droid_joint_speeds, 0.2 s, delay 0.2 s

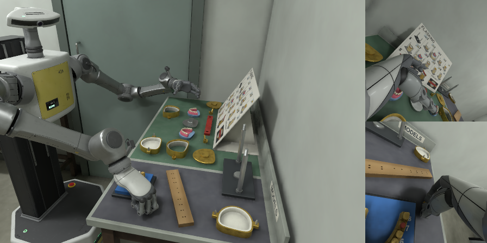R joints 96 73 -118 106 53 -45 93, 712 -386 4, 0 0 -100, 95 -31 0, 0, tips 18 42 123, 19 62 124, 7 47 75, -11 44 67. L joints 16 48 2 95 -77 36 -143, 661 306 139, 31 -95 -8, -95 -31 -1, 104, tips 9 10 133, 25 -112 135, 7 -113 135, -11 -113 131. Torso joints 595. Camera 952 -893 587, -22 87 -45, 96 27 4

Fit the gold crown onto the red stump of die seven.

[0.21, 0.11, 0.06, 0.10, 0.27, -0.12, -0.23, 1.00, 0.000, 0.000, 0.000, 0.000, 0.000, 0.000, 0.000, 0.000, 0.000, 0.000, 0.000, 0.000, -0.01, 0.00, 0.00, 0.01, 0.00, 0.00, 0.00, 0.00, 0.000, 0.000, 0.000, 0.000, 0.000, 0.000, 0.000, 0.000, 0.000, 0.000, 0.000, 0.000, 0.000]
